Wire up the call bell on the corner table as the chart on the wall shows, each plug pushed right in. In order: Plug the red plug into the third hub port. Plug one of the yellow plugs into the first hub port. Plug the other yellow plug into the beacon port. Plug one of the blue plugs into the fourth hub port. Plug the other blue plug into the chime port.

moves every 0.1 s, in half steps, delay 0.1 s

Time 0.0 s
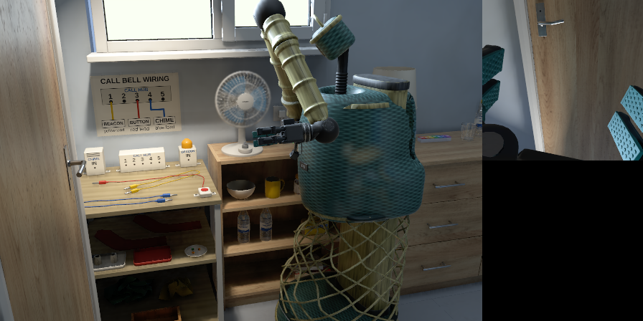C518 R510587573401507488509466406112e526494648

hold
B500500502
B500500509
B500500518
B500500527
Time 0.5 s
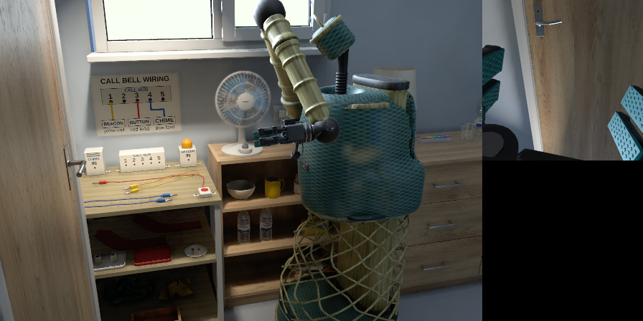C518 R512587570401507485511466407112e526494646

R502500498 B500500535
B500500543
B500500550
B500500556
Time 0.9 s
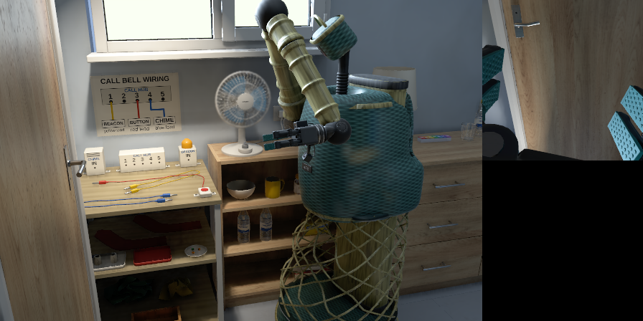C518 R524587559404507473523466409112e528494636

B500500563
R502500498 B500500568
B500500573
B500500577
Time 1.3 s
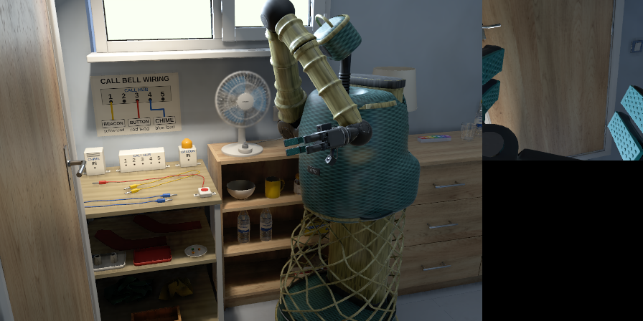C518 R545587544411507454541466415112e534494620

B500500580
B500500581
B500500581
B500500582
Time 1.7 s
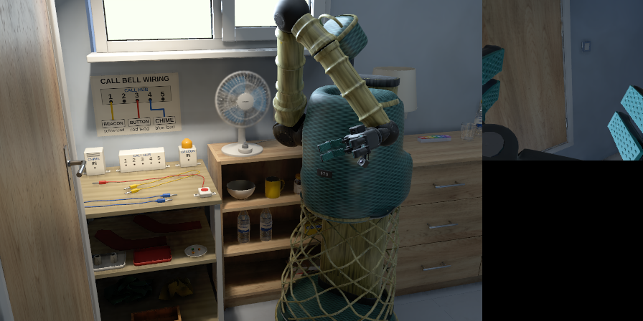C518 R574587532425507434560466428112e545494603

B500500581
B500500578
B500500575
B500500571
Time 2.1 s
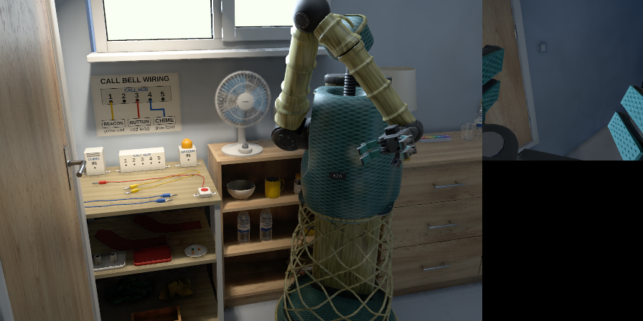C518 R605587528443507418576466444112e559494590

B500500566
B500500560
B500500553
B500500546
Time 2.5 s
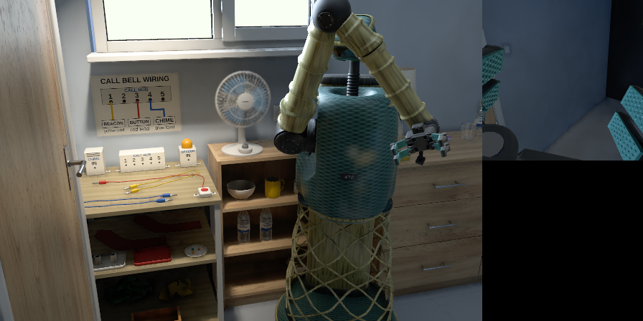C518 R628587530459507409585466459112e571494582

R498500501 B500500539
R497500500 B500500531
B500500522
B500500513
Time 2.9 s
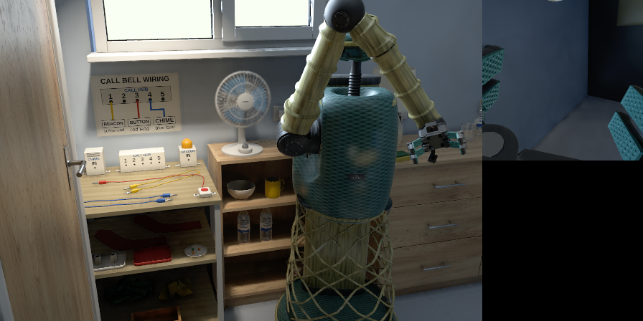C518 R640587533468507405588466468112e579494579

R498500501
hold
hold
hold
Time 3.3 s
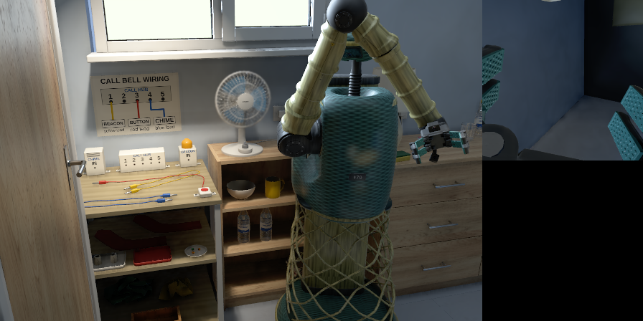C518 R641587533469507405589466469112e579494579

hold
R500500500
R498502497501500502500
R493504490502500506500
R489506483503498508500e494498502
R485508476505498511500e491496504
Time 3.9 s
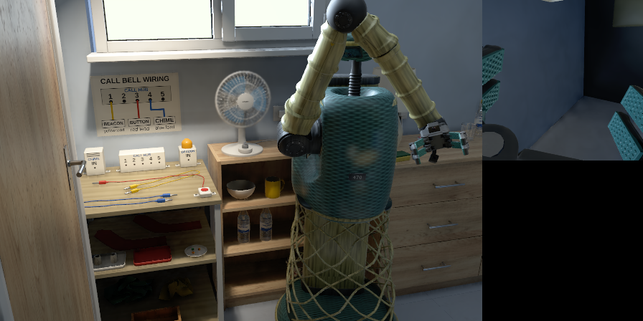C518 R640588532469507405590469468112e578494579

R479510471505498516500e491496504
R474512464508498519500e488496503
R471516459510496522500e485494503
R463518455512496526500e482494502
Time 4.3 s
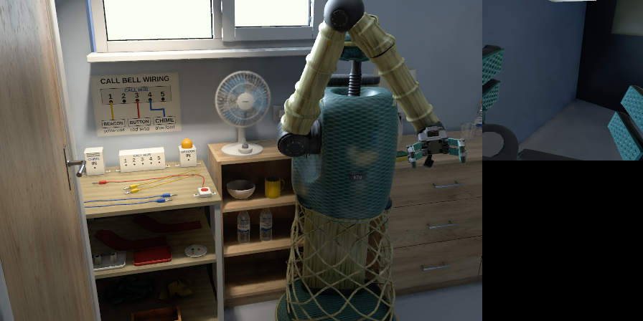C518 R635590524470507405593482469112e576493580

R457518452512496530500e479494504
R449520447513496532500e477494505
R441522445516496535500e474492505
R435524444518494536500e472490504
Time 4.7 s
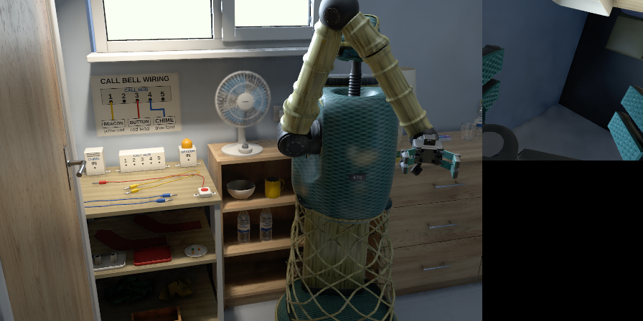C518 R624595513470510405595507471112e572491581

R428528444521494539500e468490506
R416528444523494542500e467492507
R409530447525492546500e463490509
R400530453528492546500e463490509
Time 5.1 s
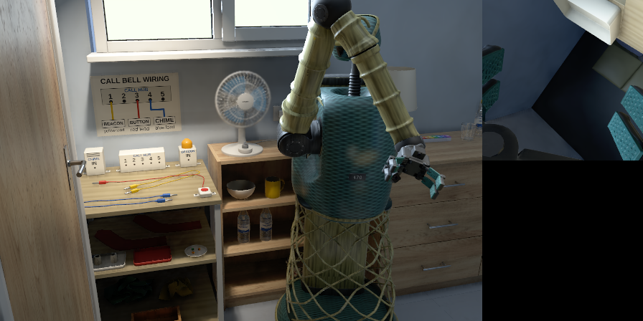C518 R607601501471516406589540479112e565489582

R393534460529492548500e460490512
R389536465530490547500e460490512
R380540473533488548500e459490514
R375540483536488548500
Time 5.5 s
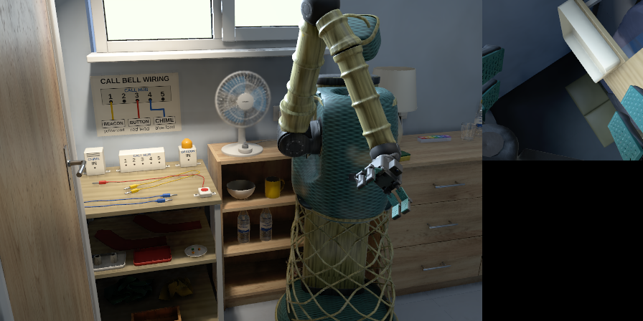C518 R583609492470526408569572498112e557488584

R371542493539488549500
R371544503539486546500
R367544515541482545500
R365542520543480544500
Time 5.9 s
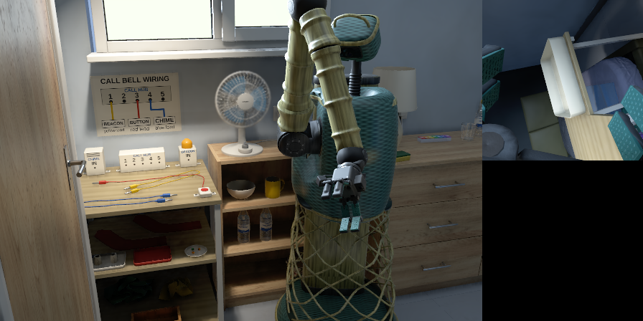C518 R555618492468541414538588528112e546486587

R372536523540478541500
R378528522536476537500
R378522522533474533500
R379518523530472531500e448496526
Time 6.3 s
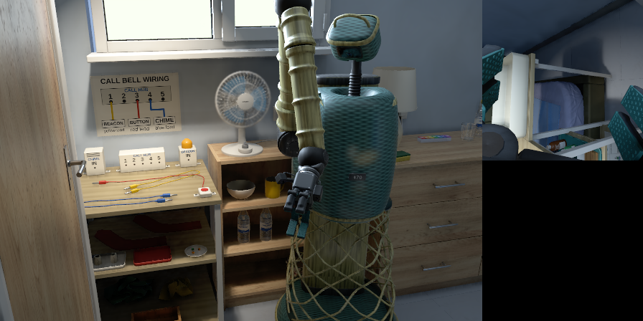C518 R527626497469555423504582557112e535485592

R385514524527470530500e451498524
R391514527526472529500e456498524
R393514533525474527500e459500522
R396518541525474524500e461500521
